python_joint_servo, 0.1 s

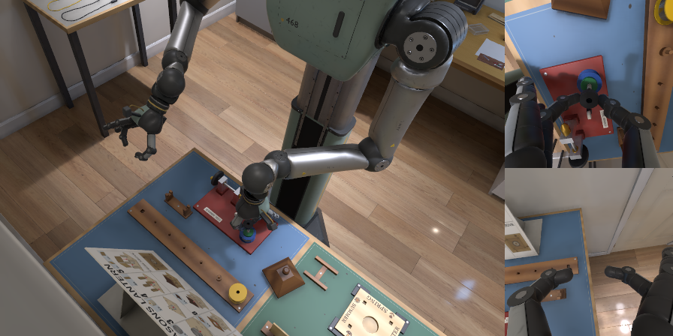R joints -15 47 -20 124 -2 -57 145, 498 -295 992, 70 -6 -71, -8 -100 0, 43, tips 0 -31 129, 23 102 129, 0 29 130, -23 102 129. L joints -1 6 -36 104 33 -100 167, 395 78 888, -1 -2 -100, 96 -29 0, 23, tips 0 22 144, 23 -87 141, 0 -19 146, -23 -78 145. Torso joints 925. Base. Camera 849 352 1847, -51 -33 -79, -64 77 9
right.servo_j([-0.255, 0.822, -0.346, 2.160, -0.043, -0.988, 2.538])
right.gripper.move(0.043)
right.move_thumb(0.000, -0.031, 0.129)
right.move_index(0.023, 0.102, 0.129)
right.move_middle(0.000, 0.029, 0.130)
right.move_ring(-0.023, 0.102, 0.129)
left.servo_j([-0.015, 0.109, -0.625, 1.809, 0.571, -1.754, 2.910])
left.gripper.move(0.023)
left.move_thumb(0.000, 0.022, 0.144)
left.move_index(0.023, -0.087, 0.141)
left.move_middle(0.000, -0.019, 0.146)
left.move_ring(-0.023, -0.078, 0.145)
torso.move(0.925)
base.move(0.000, 0.000, 0.000)

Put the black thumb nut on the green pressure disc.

right.servo_j([-0.255, 0.822, -0.345, 2.160, -0.045, -0.989, 2.539])
right.gripper.move(0.042)
right.move_thumb(0.000, -0.032, 0.129)
right.move_middle(0.000, 0.029, 0.131)
left.servo_j([-0.006, 0.095, -0.606, 1.775, 0.612, -1.764, 2.848])
left.gripper.move(0.008)
left.move_thumb(0.000, 0.003, 0.137)
left.move_index(0.023, -0.089, 0.141)
left.move_middle(0.000, 0.008, 0.134)
